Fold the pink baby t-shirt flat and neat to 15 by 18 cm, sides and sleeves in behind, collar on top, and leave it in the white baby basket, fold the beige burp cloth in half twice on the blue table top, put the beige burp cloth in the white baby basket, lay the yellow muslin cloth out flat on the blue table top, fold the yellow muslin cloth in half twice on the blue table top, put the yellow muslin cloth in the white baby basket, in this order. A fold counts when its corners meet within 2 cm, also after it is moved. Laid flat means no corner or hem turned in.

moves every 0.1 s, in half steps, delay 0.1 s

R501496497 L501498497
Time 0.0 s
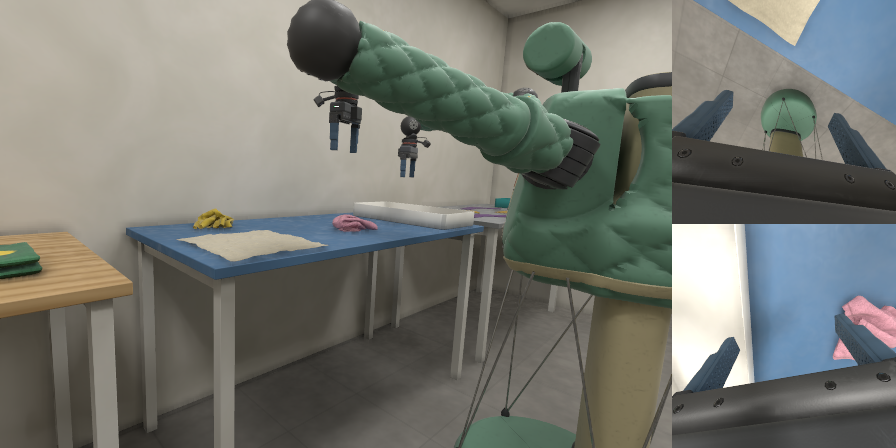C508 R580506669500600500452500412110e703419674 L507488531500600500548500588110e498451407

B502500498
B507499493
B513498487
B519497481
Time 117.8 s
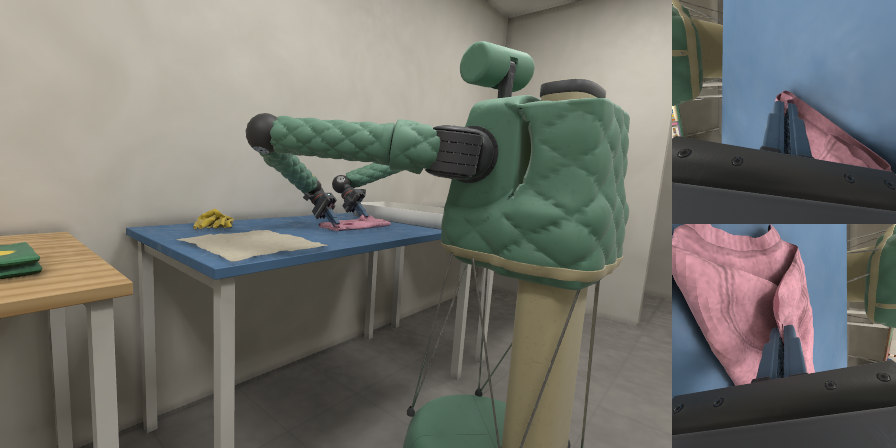C508 R537553671554564445545423454003e626471711 L505556623554564445455577546003e450474538

R504496498500500500515 L510496489500500500510
R506492495 L510494489500500500506
R506490495501500502511 L509492491500500500513
R503490496 L506492495
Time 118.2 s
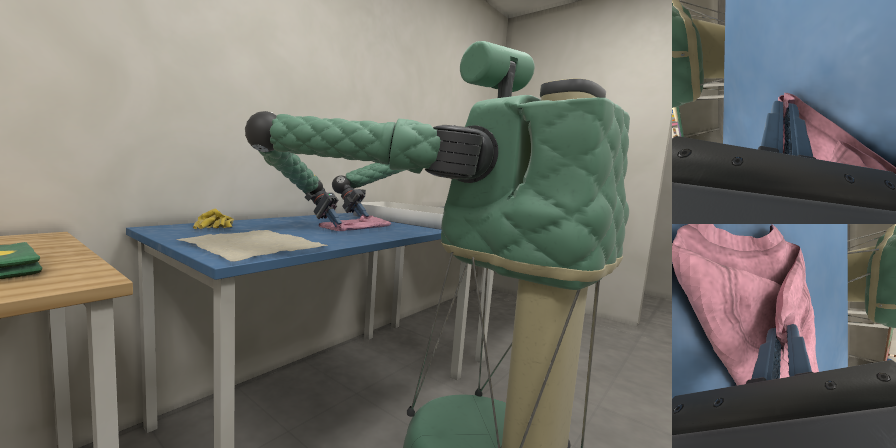C508 R537553671554564445545423454020e627471712 L507556621554564445455577546008e450474536

R500490500 L503492496500500500510
R494486505 L502492499
R488478512 L502492499
R482472518 L495488504
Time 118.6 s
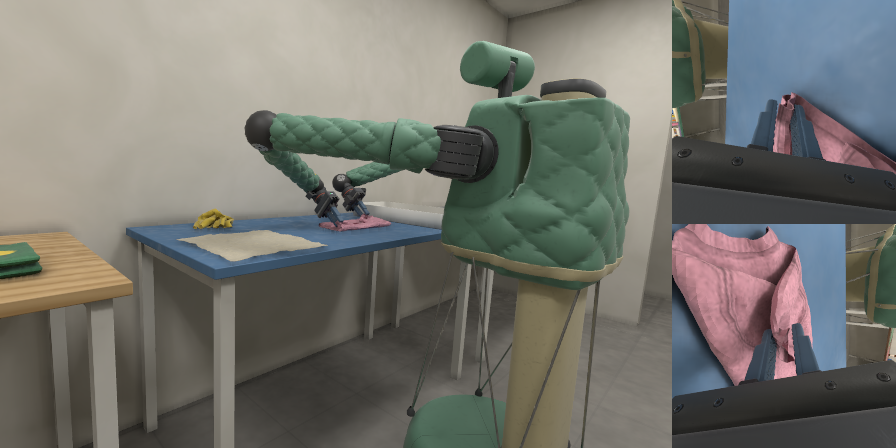C508 R536551672553565445545424454019e626470711 L508554621554564445455577546018e450473536

R479468521500500500504e466500490 L489482510
R483474519498498501500e471498490 L484476517
R490482516499496503507 L481472520500500500504
R495490513500494509500 L490474516503502501500
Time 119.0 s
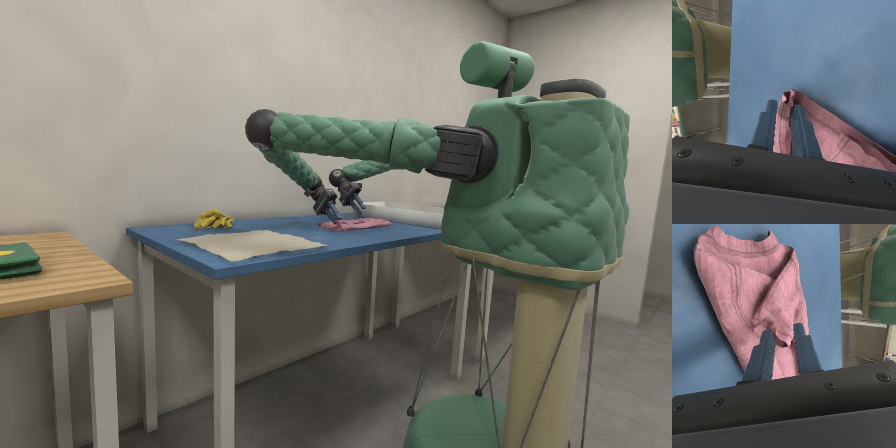C508 R532545677553564445546423455027e623468710 L504551624554564445455577546018e450472538

R499492516498490514500 L502476508505504502500
R503492516498486519500 L512480506512506501503
R506492517498482523505 L518480509519510502505
R506492517496480524500 L523480516526514503500e504490509
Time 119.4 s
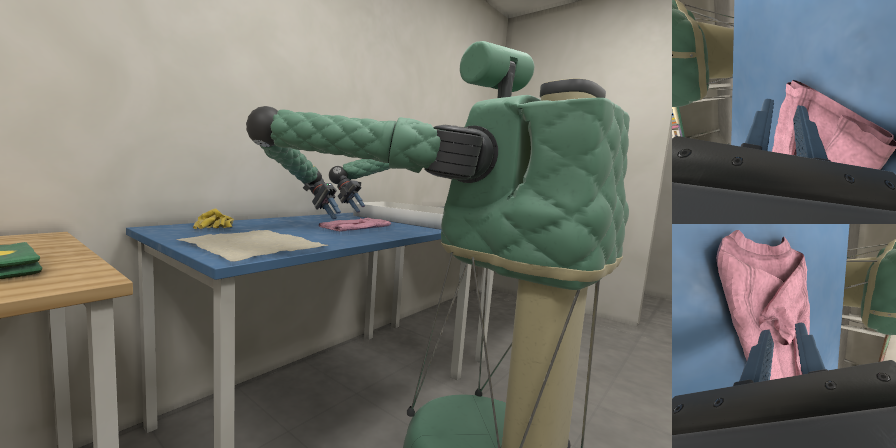C508 R532544681549571450561431462031e627468711 L505546627550569448457572555027e451469537

R508494516496480524503 L528482518529518504500
R508494516496478524500 L529484519529520506500
R508494516498478523500e508504503 L529488519529520506505
R508494512500478522500 L529488519528520507500
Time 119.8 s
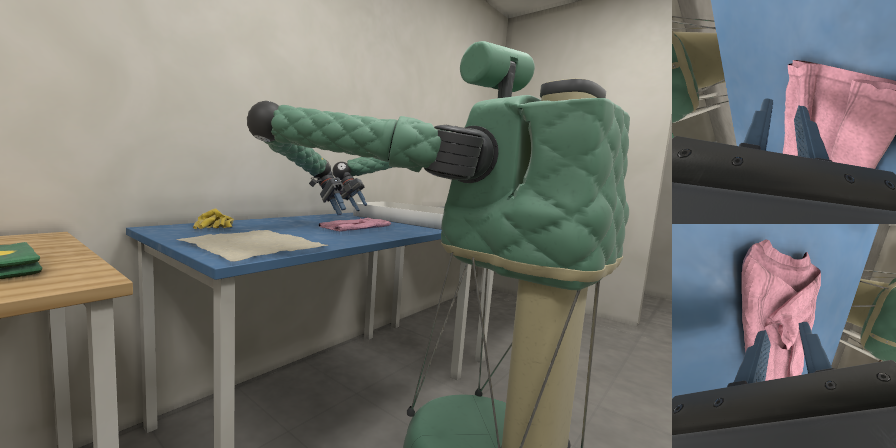C508 R533543684545577454576440474034e632468713 L511543631542580457463558572032e451465537

R507494510500478522504 L529488519528522507500
R508498512499478521500 L531490518528524507500
R510498511498478519500 L531492518526524508504
R509496509498478519500 L533492522524524509500e510492526
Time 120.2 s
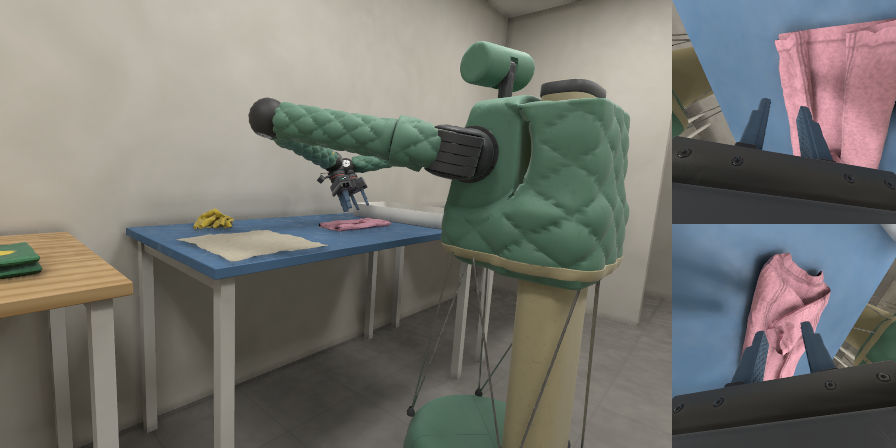C508 R535543688538584461589455490038e638469714 L518541636529591470476537590036e452463539

R509496509500478518500 L534492524524526509500e512492530
R511496508500476518500 L534494524521526508500e509500529
R510496506500476518503 L535496523521526508500e510504531
R507498506500476518500 L537500527520528508500e514502538
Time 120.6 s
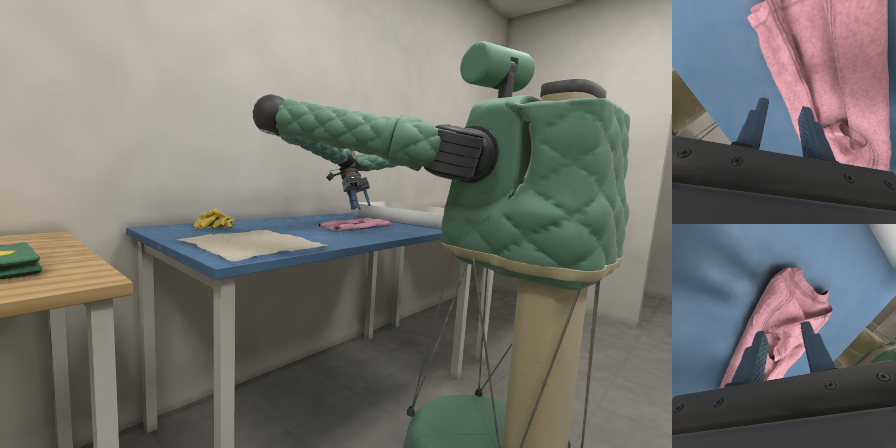C508 R537543690532589467594468507041e644469715 L525540642518597481493520598036e455460545

R507500506499476516500 L541502529518530509504e517504545
R510502506499476516500 L542504533517530507500e521500548
R509504505501476515500 L544506532517530507504e521504550
R509502505501476515500 L544506532516530510500
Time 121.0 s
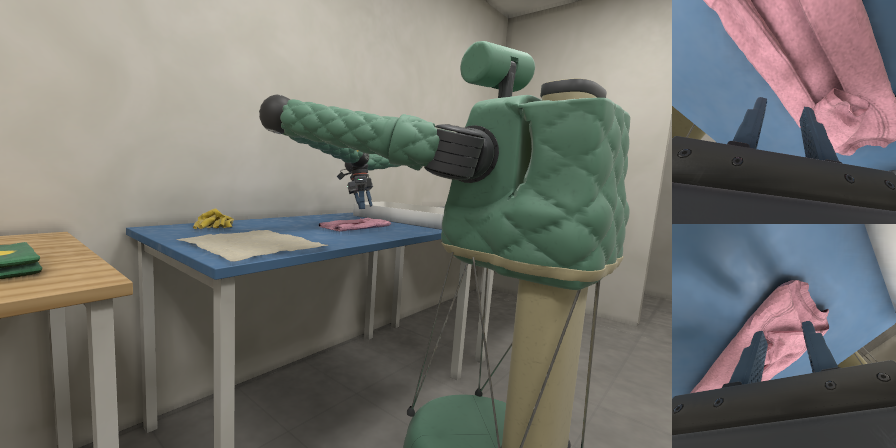C508 R538544692528592471595479523041e648471716 L533542648510599489512510599041e459459554

R508502503500476513500 L544506532516530510500
R508506503500474513500 L545508534514532511500
R506506504502474513500e505512502 L543508535511532510500
R508506503502474513500 L546510536511532510503
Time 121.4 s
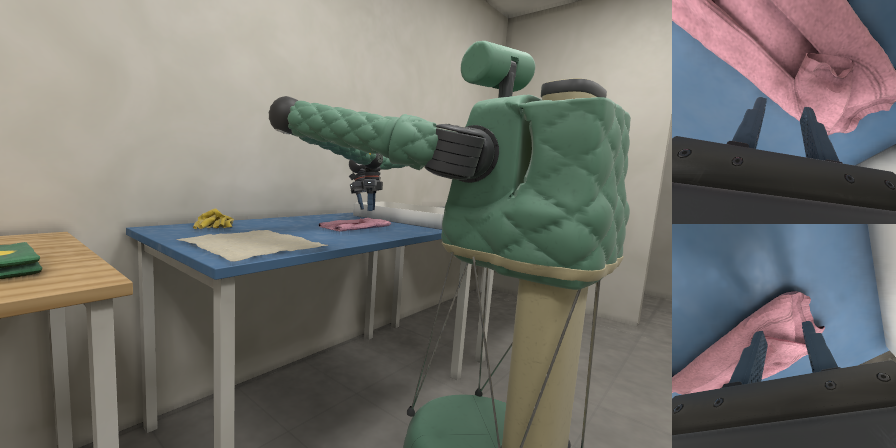C508 R540546693522595477589490543041e653472717 L544544658499600500538501592041e465458565

R508504503502476513503 L548510535512530512500
R509506505502476513500 L548510537510530513500e539502559
R508506503502474513500e505508502 L548510537510532513500e543498557
R508506503502476510500 L545510534509530514500
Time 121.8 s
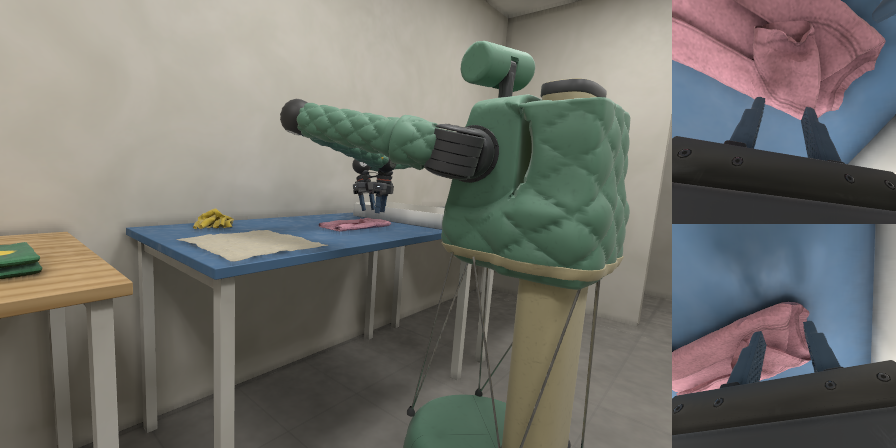C508 R542547694518597481582496558044e657474717 L553547665492599507556498583044e473457577

R505504502502480508500 L539508530508526512500
R504502500501484506500 L526504523506518508500
R502500499502488504500 L518504514503512505500
R501498497 L511500504501506502500
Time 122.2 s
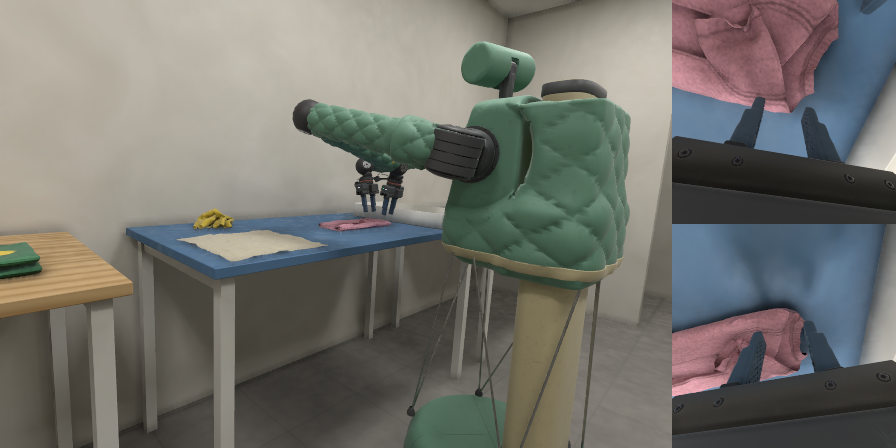C508 R543549695515598484572500569044e659474718 L561549672486598514570500571044e480456585

L504498498
hold
hold
hold
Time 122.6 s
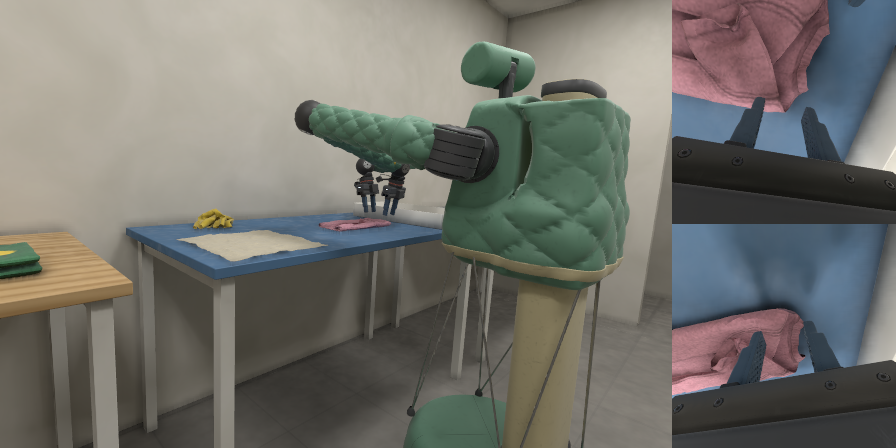C508 R543549695515598485572500570044e659474718 L562549672486598514571500570044e480456585

hold
hold
R498496496
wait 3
R501502497499500503500 L501502497499500503500
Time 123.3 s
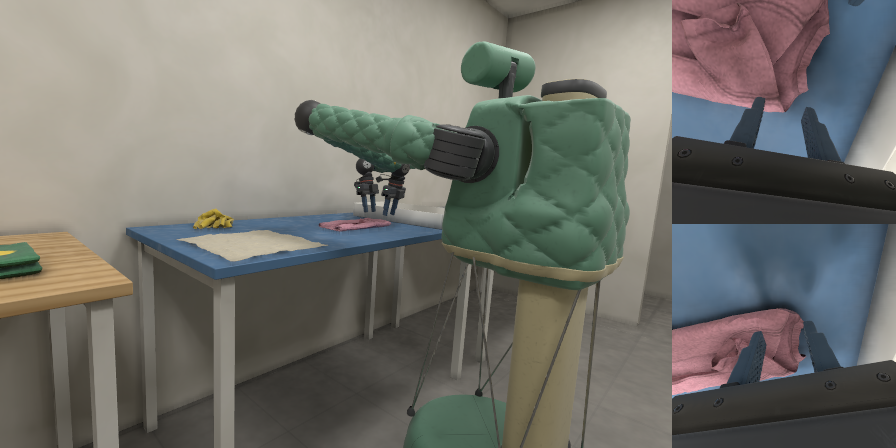C508 R543549695515598485572500570044e659474718 L562549672486598514571500570044e480456585

R501506497497500504500 L501508497498500505503
R504514498496500506500 L499514498498500505500
R504520498496502506500 L499518498496500506500
R504522498495502504500 L501520497495500504500
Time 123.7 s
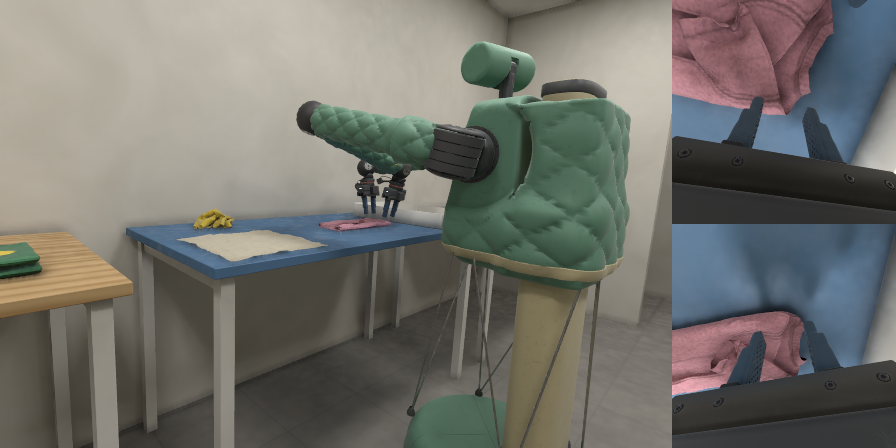C508 R544553695511598482572505569044e662477718 L562553672482598512571505570047e482457588

R501520497495500504500 L501518497497500504500
R499518498 L498518496
R501518497e487510500 L498518496
R501516497 L499516498
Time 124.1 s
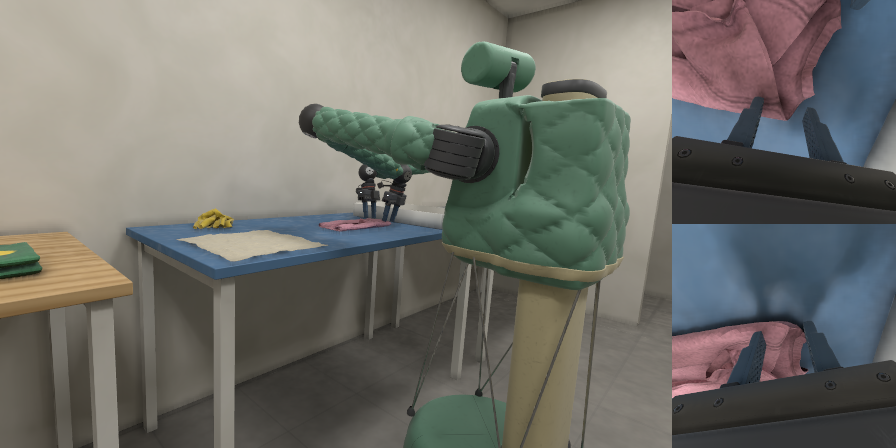C508 R544558695509598480572507569044e662480718 L562557672480597511571507570047e483459589

R498512496 L501514497
R499510498 L501510497
R501506497500500500496 L501506497500500500494
R498500496 L498502496
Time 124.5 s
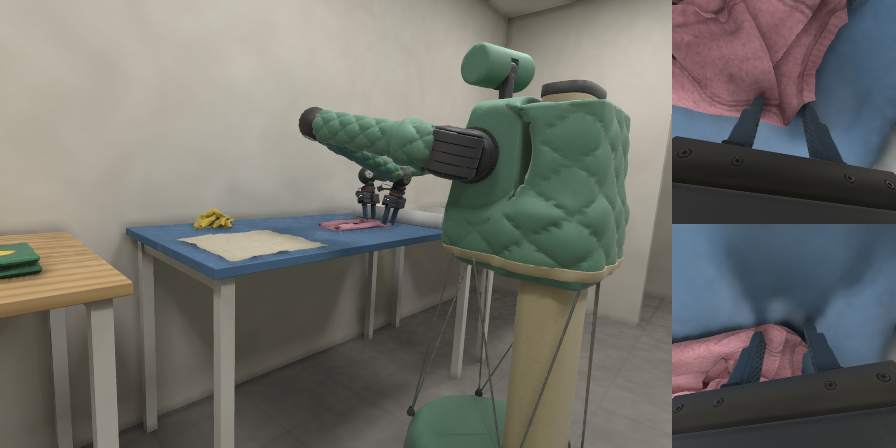C508 R544560695509598480572508569044e662481718 L562560672480597511571507570047e483461590

R497498493502500499490 L497498495500500500488
R494498492 L497498493
R495496494500500500494 L495498494500500500494
R497496493 L495498494
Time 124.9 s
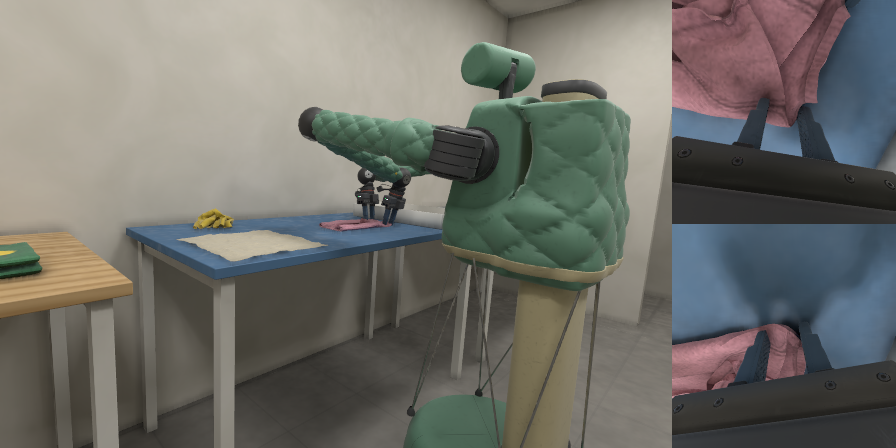C508 R543560694509598480572507569028e661481718 L561560671480597510571507570029e482461589

R497496493500500500494 L495496494500500500495
R495496494 L494496492
R495498494500500500495 L494498492500500500494
R496498491 L497498493
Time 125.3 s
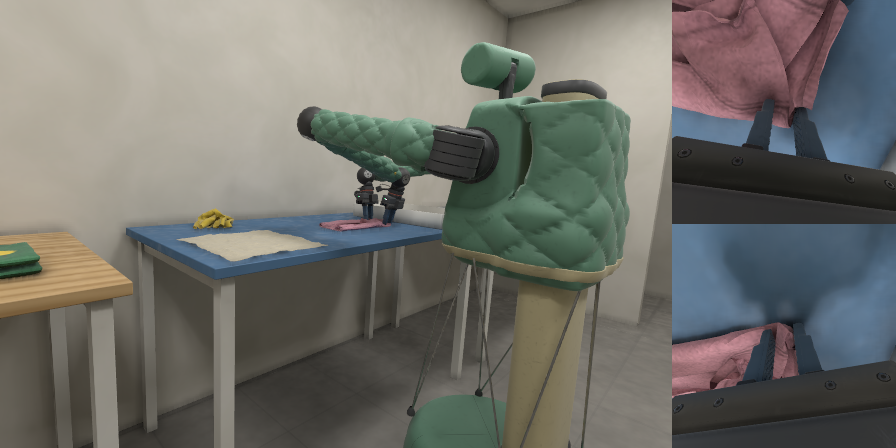C508 R542560694509598480572507569018e660481718 L560560670480598510571507570018e481461588

R497496493500500500494 L497498493500500500494
R495496494 L497498493
R495498494500500500496 L495498494500500500496
R494498492 L495498494e498502501
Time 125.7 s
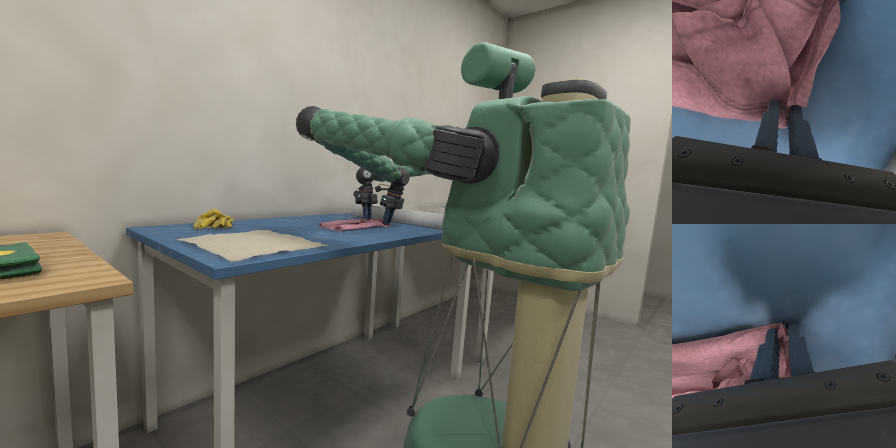C508 R541560693509598480572507569007e659481718 L559560669480598510571507570009e481461587

R497496493503500501495 L497498493
R497496493 L497498493
R497498495500500500500
hold
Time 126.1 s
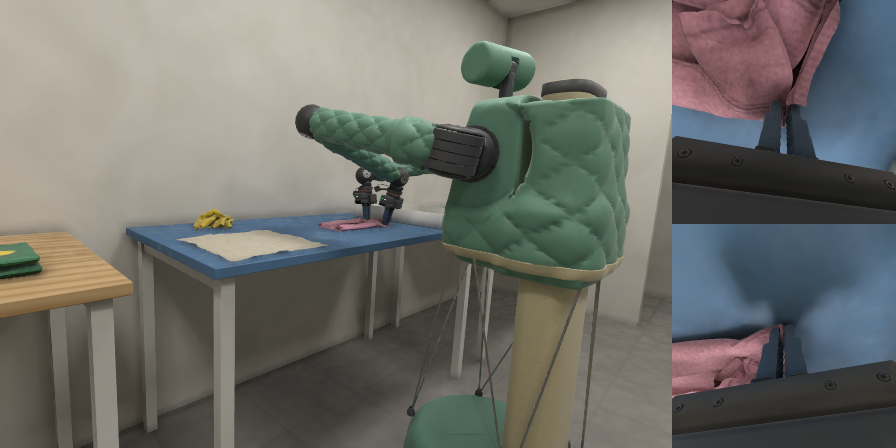C508 R540560692509598481572507569004e658481718 L558560669480598510571507570008e480460587

hold
hold
R500490496502500499500 L500490496502500499500
R497480495503500496500 L497482493505500497500
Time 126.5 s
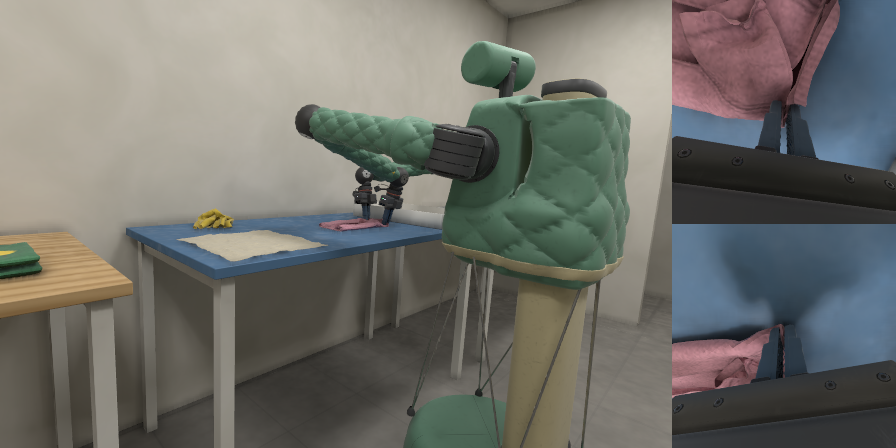C508 R540559691510598481572506570004e657480718 L558559668481598511571506570007e480459586

R494468492506500495500 L494470492506500495495
R492460488508500494500 L491460491507500492500
R491456486507498492500 L492456488507502492500
R490458487506498490500e462474494 L490458487507502492500
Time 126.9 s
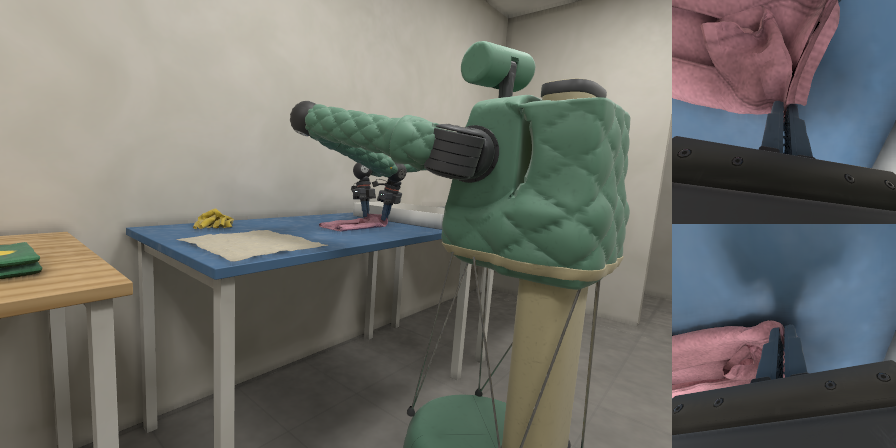C508 R538552690514598485571500570004e653476717 L556552667485598516572500570004e475457580

R487458486509500491500 L489458485509502491500
R485460483509500491500 L486458485509500491500
R482460480511498490500 L484460481509500491500
R481458478510498489500 L483460477508502489500
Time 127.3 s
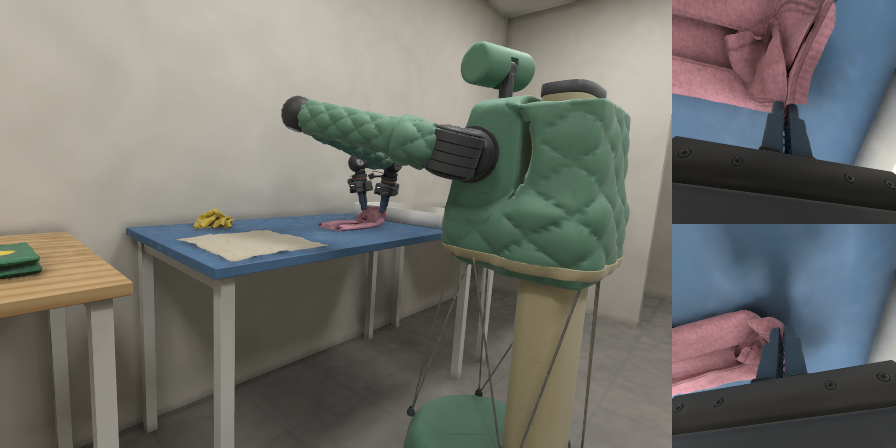C508 R535544687521598492571491570004e646469716 L553544664492597522572490569004e469455570

R476458474510498489500 L478460477510502489500
R475462472510498489500 L477462475511502490500e466504443
R475468472511498490500 L476468474511502490500e469506444
R474470473511498490500 L476470474510502489500
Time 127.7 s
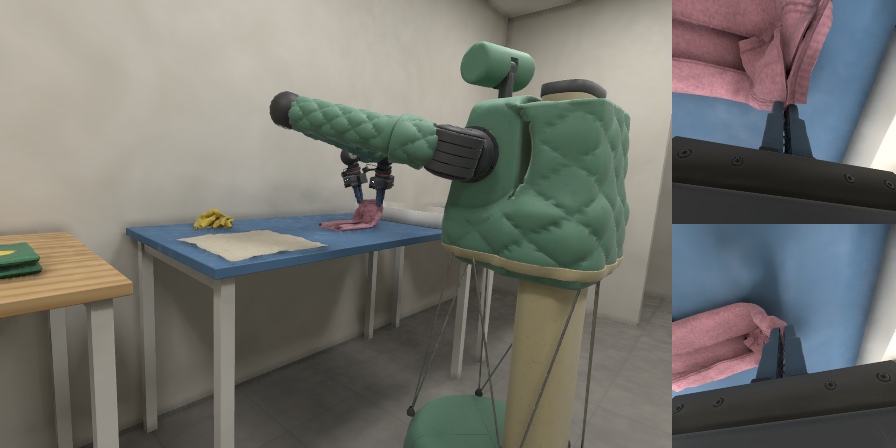C508 R529536681529596500568480570004e635463713 L548536659500596530572480567004e461454557

R473476471510500489500 L474476473510502489500
R472480469510500489500e433484476 L474480473509502491500
R468480466511498490500e430484474 L473482471509500491500
R466480465509498491500e432488473 L474482468510502489500
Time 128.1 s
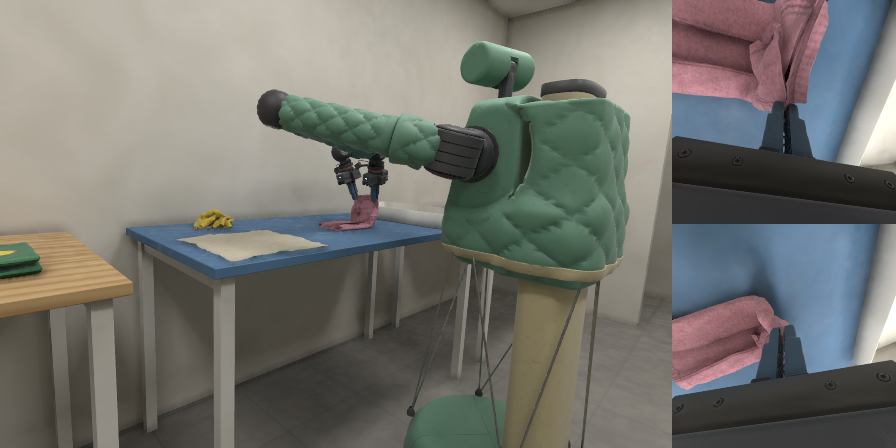C508 R523532675536593507566469569004e622458708 L542532653507593536570470564004e455457543

R468486464509498491500e428492470 L471484467510502489500
R467488463511498490500e426476462 L469488468511502490500
R468488464511498490500e423464455 L470490470509502491500
R468490466509498491500e428472457 L472494469509500491500
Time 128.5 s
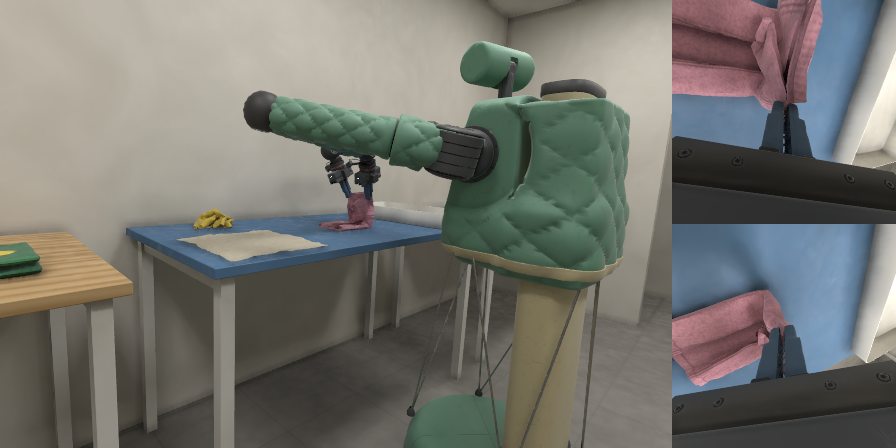C508 R515530667543589515562459567004e608451700 L535530646515589543569460560004e449462527

R468498466507500492500e428472452 L473498471509500491500
R468504466509500491500e426474447 L473504471509502491500
R469506468509498491500e428490450 L473508471509502491500
R469510468507498492500e431510458 L473510471509502491500
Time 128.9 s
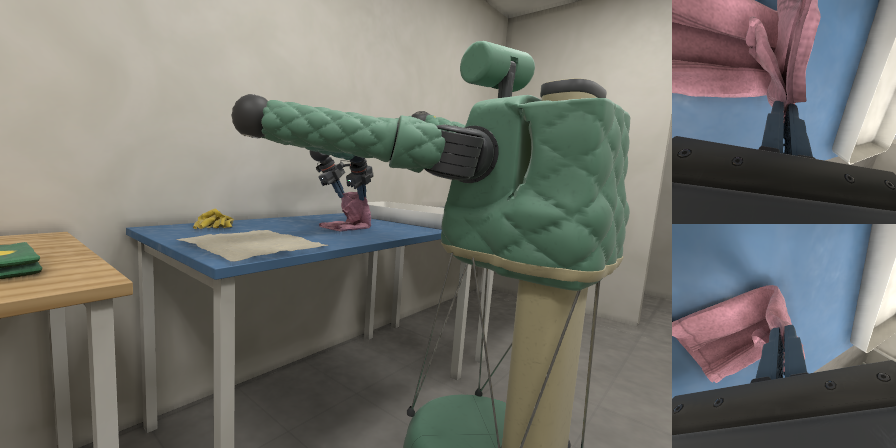C508 R508531660549585521559451564004e595444690 L528531640521585549566451557004e446468511

R470514470507498492500e435522462 L475514472507502492500
R472518469507498492500e435526460 L476518474507502492500
R475518470507500492500e439524460 L477518475507500492500
R474518473508500494500e442526461 L477520475507500492500
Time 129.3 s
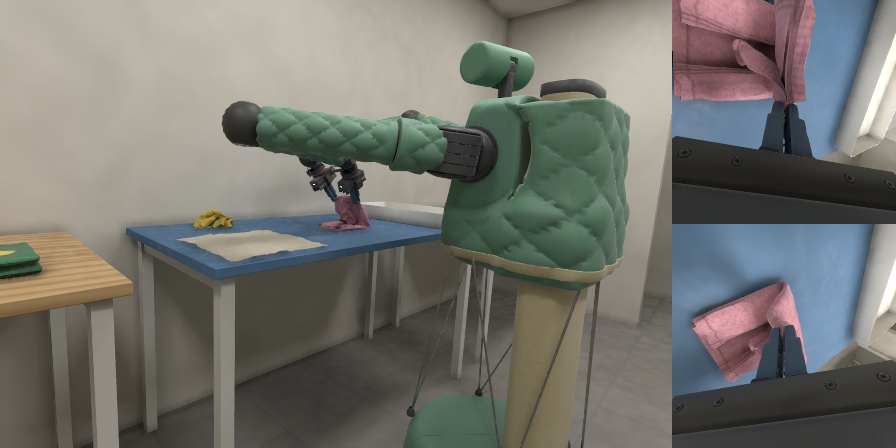C508 R501535653554580525555444562004e583446682 L522535634527580554563444553004e444475497

R474522473506498495500e439514451 L476522474506500495500
R475524472506498495500e439502442 L477526475506502495500
R475528472506500495500e438516445 L477530475506502495500
R475532474506500495500e444536456 L477532475506500495500
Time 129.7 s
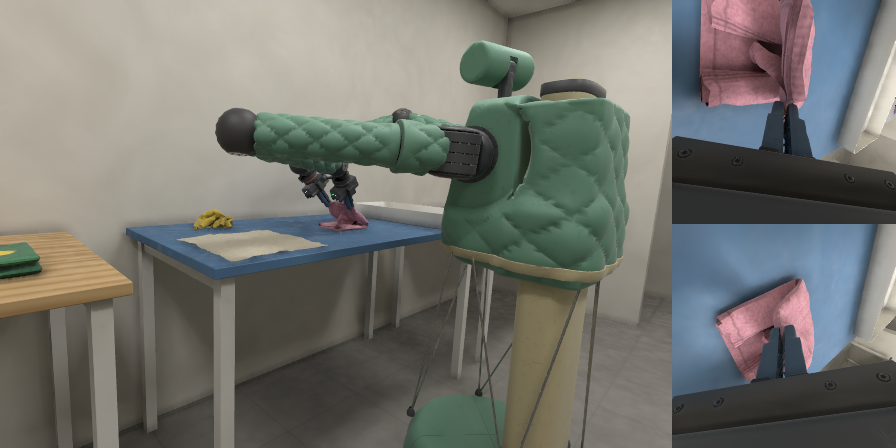C508 R494541647557576530552438559004e572446671 L516541628531576557561438549004e445481485

R478534477506498495500e449546462 L479534479506500495500
R482530480505498496500e454542464 L482530482505500496500
R488522484503500496500 L489522485503500496500
R493510490 L495512489
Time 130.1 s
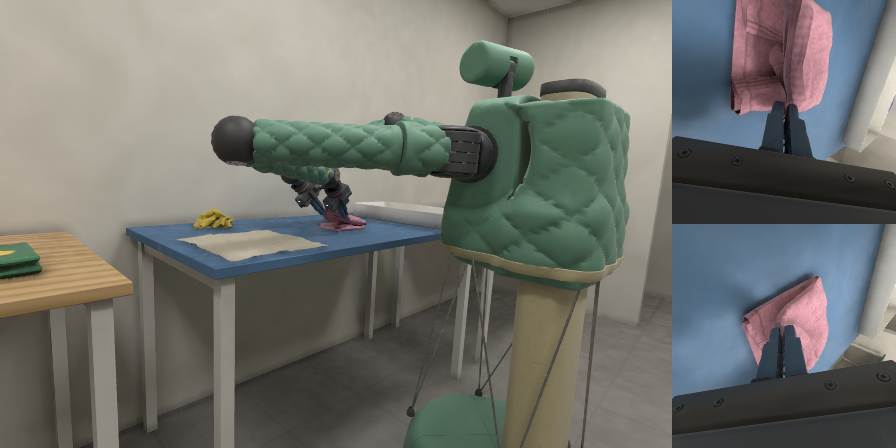C508 R489548642560573533549434557004e564452665 L512548624533573560559434547004e445486477

R498504496 L497506495502500499500
L502500499
hold
hold
hold
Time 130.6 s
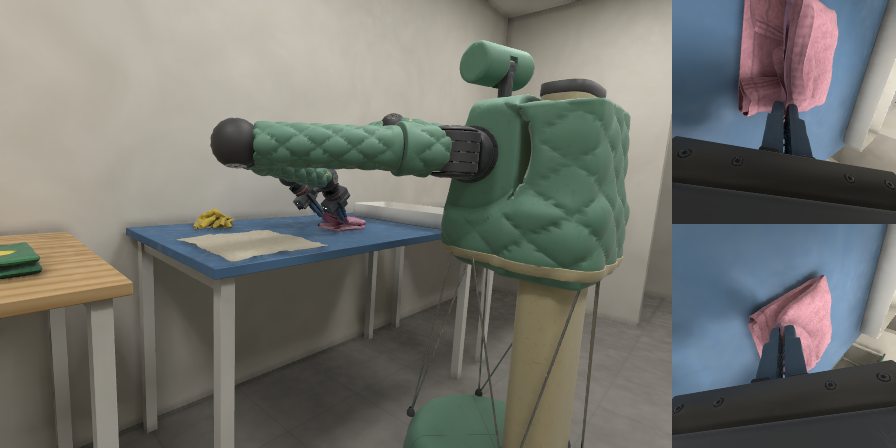C508 R489549642560573533549434557004e563453664 L511549623534572561558433547004e446487476

hold
R504498500 L505496502
R505498502
L505496502
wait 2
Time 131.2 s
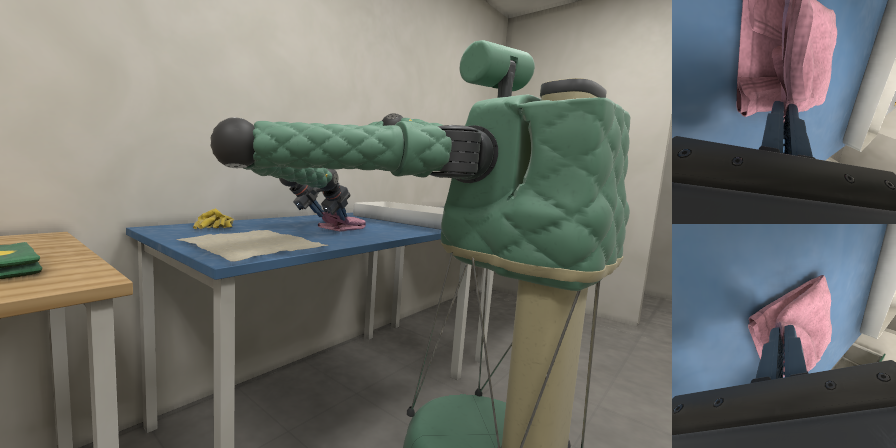C508 R489549642560573533549434557004e564453665 L512549623534572561558434547004e446487476

R502496499502500499500
R502498499 L504500498
R502502499 L501504497
R502508499 L498508496
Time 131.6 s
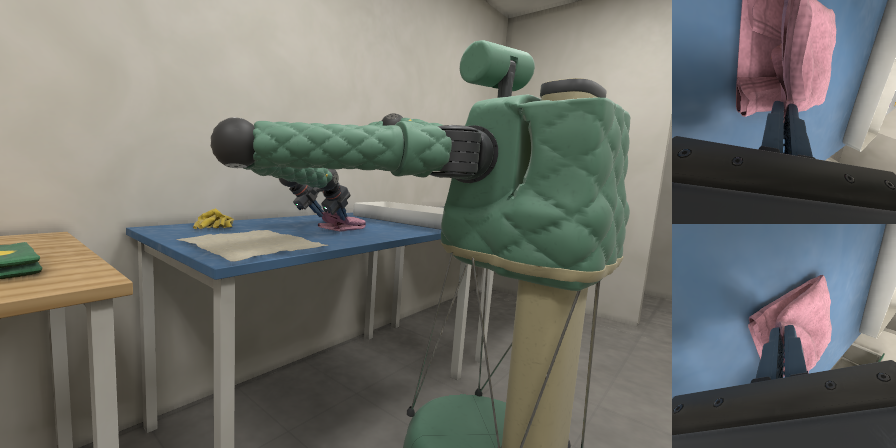C508 R489549642560572533549434557004e563453664 L512549623534572561558434546004e446487476

R501512497 L497512495
R501512497 L497512495
R501510497 L499510494
R502504499500500500510 L503504496500502500510
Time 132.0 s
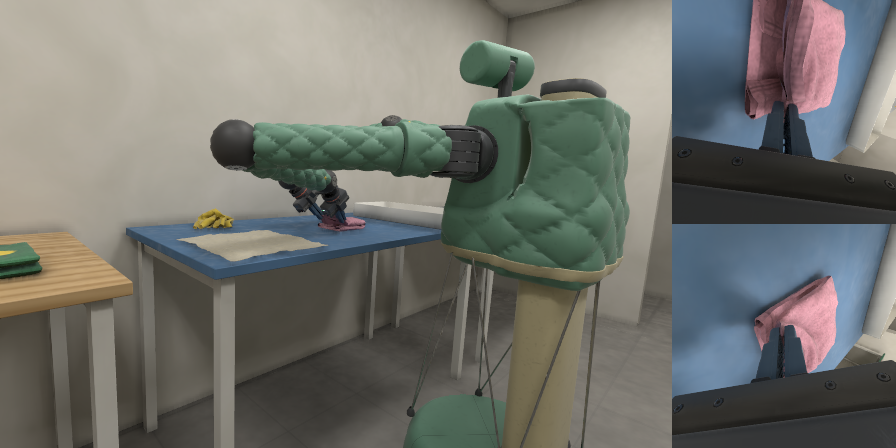C508 R489552641560572533549434557004e562455664 L510552622534572561558433546004e446489474

R504498503500500500505 L505498502500502500505
R507492506500500500514 L507494506500500500510
R508490507 L509492505
R507488506500500500514 L510490502500500500514
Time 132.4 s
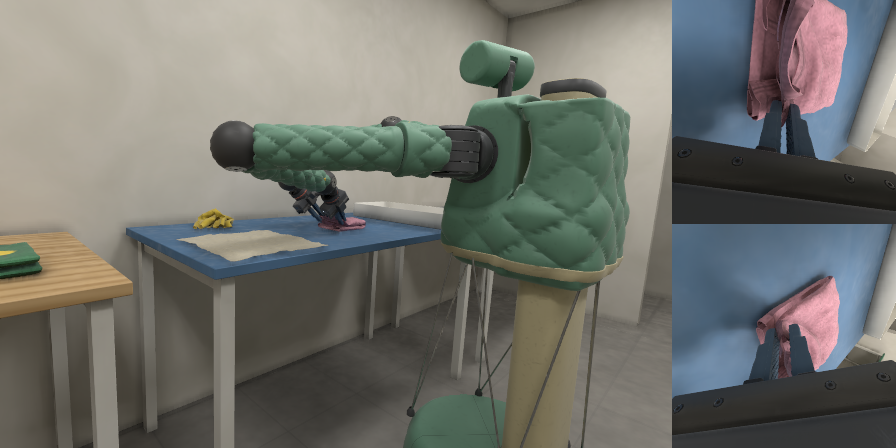C508 R489552642561572533548433557020e563455665 L511552623534572560559433546020e446489475

R503490501e491508491 L506490499
R498488496e486506485 L502488495
R493486494498500501500 L498484490
R487482491497500504500 L493478486
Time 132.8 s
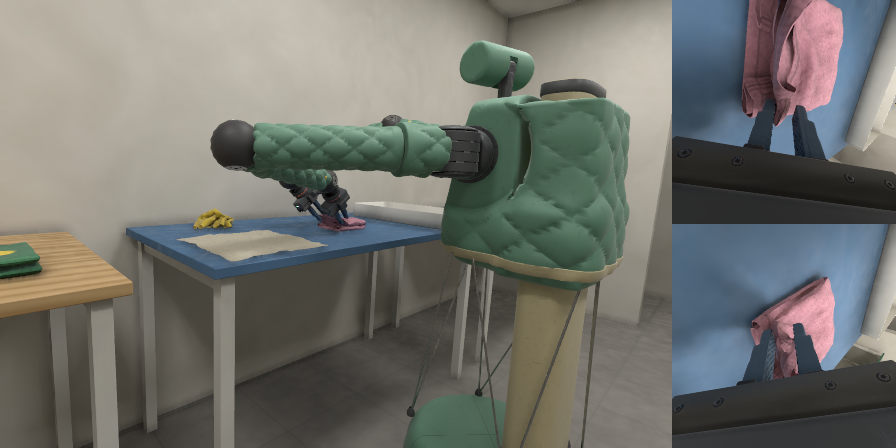C508 R489550642561572533548434557022e563453664 L511550622534572560558433546022e446488474

R483478488497500504500 L491474480
R481474487495500504500e485514487 L490472478498500501503e505488473
R483474488494500507500e488506488 L492472479e503488479
R489476496495504509503 L498474486498498501504e503490483
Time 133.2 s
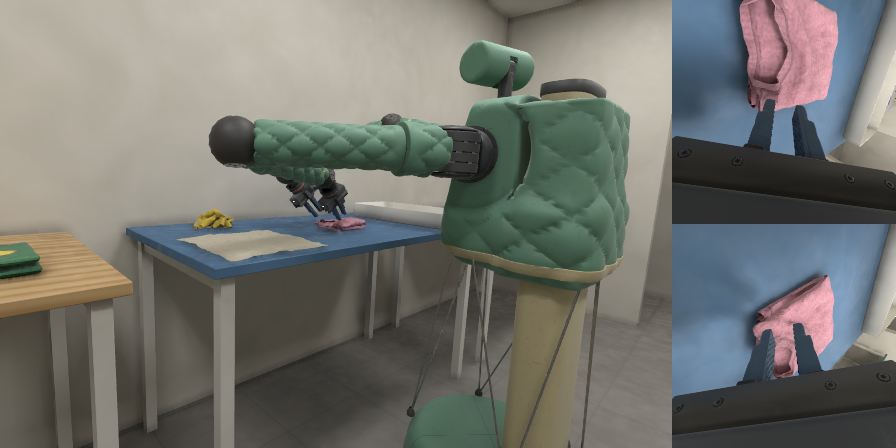C508 R484545639558576530551437559022e562452663 L508545617534572560559434547025e447485468

R496478500495508509500 L503480492497492499500
R500482504499516512503 L506484499493486499503
R504484505502524514500 L507486501486478498500
R506486504502530514500e508504512 L507486501483470497500
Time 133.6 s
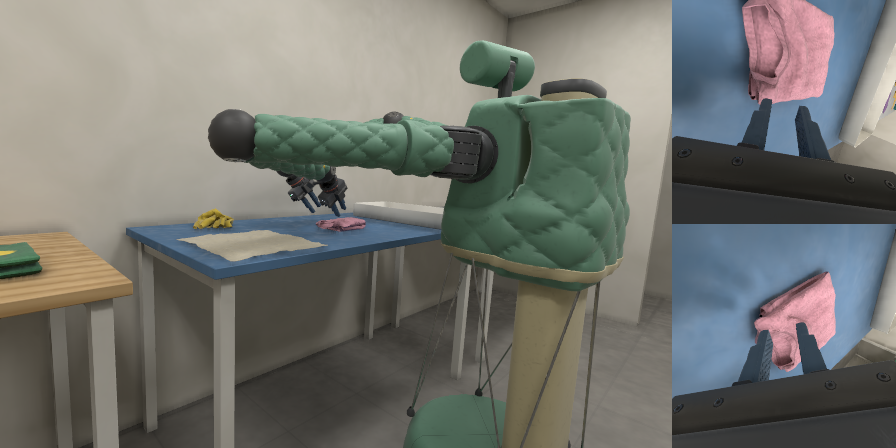C508 R483542640555580524560442555028e566450666 L508542616530575560554435554029e447482468

R504488505502532514500e507502510 L506488499483468497500
R506488504503532512505 L506492499483468497504
R506490504505532511500 L505492502485468496500
R507492506505532511500 L505494502485468496500
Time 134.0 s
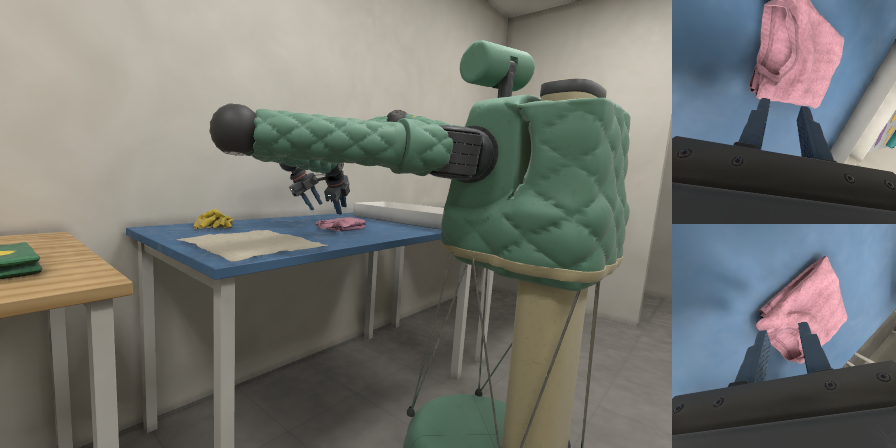C508 R484540641551585513578448534033e570448670 L509540616517582555534443575033e446479474

R507492506505534511500e508506512 L507494501486468498500
R507492506505534511503e510504511 L507494501488468497503
R505492506505532511500e510504511 L507494501487468495500
R507494506502532510500e510506513 L508496503487466495500
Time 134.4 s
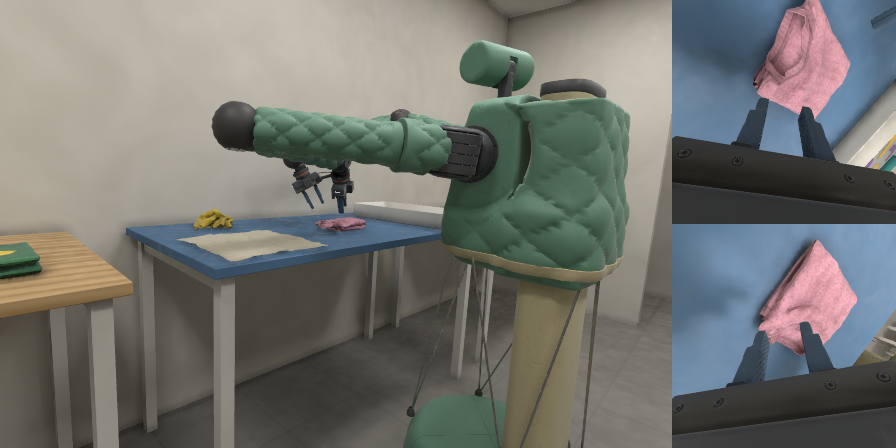C508 R484539642546588505587453514036e574446674 L510539616508586550515450585036e445476481

R511496508502534510500e514504515 L509498505488466497500
R512500512505534511500 L514500507488466497500
R513498514505534511500 L515498508489466496500e497488550
R513498514504534509503 L516498510489466496503
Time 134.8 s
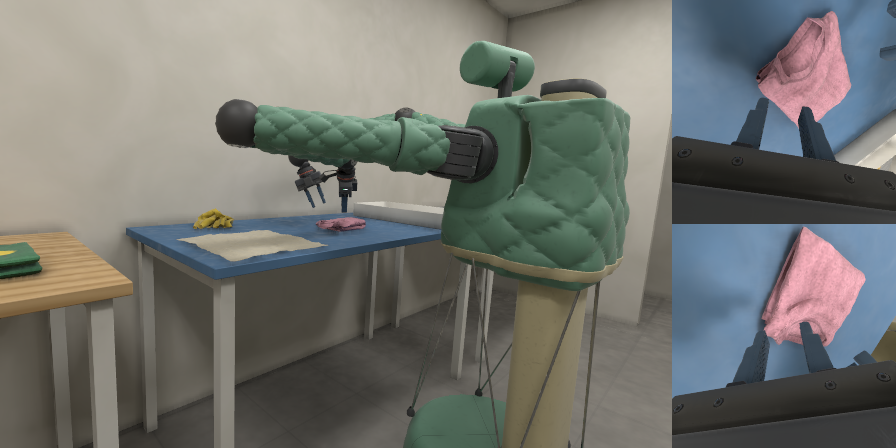C508 R486539644540592497591460489036e581443679 L512539618499591542491458590036e445473492

R513498514503534507500 L516498510490466498500
R515500513503534505500e517506516 L517498512493466499500
R516500515501534506500e518502516 L519498513493466499500
R516498515501536506500 L519500513493466499504
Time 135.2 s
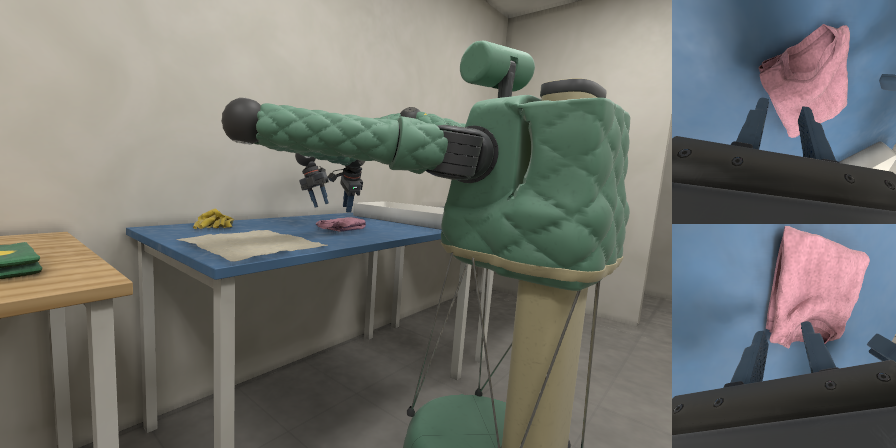C508 R488540647533594489587465465039e587441683 L514539620491593535467464587036e445471504

R518498516501536506500 L520500515494466501500
R517500516500534504500 L520500515496464500500e507494561
R517500516499534503500 L520498515496466500500
R515498513499530503500e516508515 L519498511496470502500
